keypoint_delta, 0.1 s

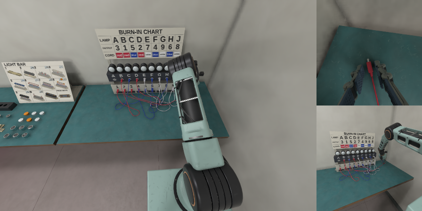R 310 679 733, 44 87 25, 50 0 -87, 30. Camera 708, 0 77 64, 100 0 0

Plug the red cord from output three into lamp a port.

R500504500
